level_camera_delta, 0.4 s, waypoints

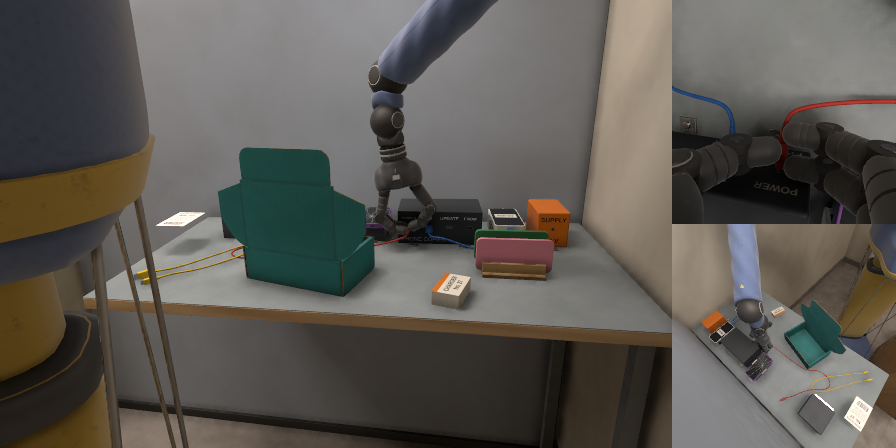R 156 356 1022, 18 98 -1, -97 18 19, 1, tips 0 -14 160, 15 8 161, -15 11 161. Base. Camera 400, -1 31 95, 100 5 0

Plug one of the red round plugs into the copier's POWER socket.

R501503499498500498520t500491500i500514498m500511499 B500500500
